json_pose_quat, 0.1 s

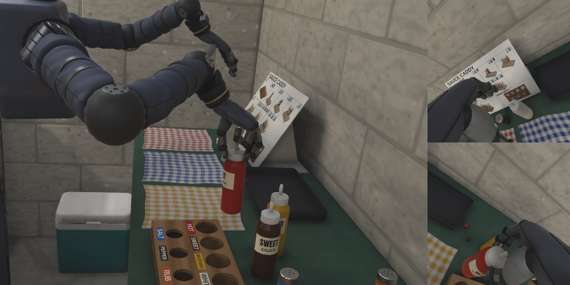R 461 -332 227, 1 0 -100, 96 -29 1, 31, tips 15 22 124, 24 68 125, 5 68 125, -10 42 56, -22 42 51. L 577 143 318, 0 0 -100, -100 0 0, 96, tips 15 12 123, 21 -106 124, 4 -106 125, -13 -107 122, -28 -104 102. Base. Camera 33 -1267 605, 35 88 -33, 94 -34 9
{"right": {"position": [0.461, -0.332, 0.227], "rotation": [0.003, 0.803, 0.596, 0.002], "gripper": 0.031, "thumb": [0.015, 0.022, 0.124], "index": [0.024, 0.068, 0.125], "middle": [0.005, 0.068, 0.125], "ring": [-0.010, 0.042, 0.056], "little": [-0.022, 0.042, 0.051]}, "left": {"position": [0.577, 0.143, 0.318], "rotation": [0.001, 0.707, -0.707, -0.001], "gripper": 0.096, "thumb": [0.015, 0.012, 0.123], "index": [0.021, -0.106, 0.124], "middle": [0.004, -0.106, 0.125], "ring": [-0.013, -0.107, 0.122], "little": [-0.028, -0.104, 0.102]}, "base": [0.000, 0.000, 0.000]}

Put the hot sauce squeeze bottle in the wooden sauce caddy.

{"right": {"position": [0.425, -0.333, 0.228], "rotation": [-0.001, 0.801, 0.599, 0.002], "gripper": 0.016, "thumb": [0.018, 0.054, 0.114], "index": [0.022, 0.052, 0.120], "middle": [0.005, 0.053, 0.119], "ring": [-0.010, 0.041, 0.057], "little": [-0.021, 0.041, 0.052]}, "left": {"position": [0.577, 0.144, 0.318], "rotation": [0.001, 0.707, -0.707, 0.000]}}
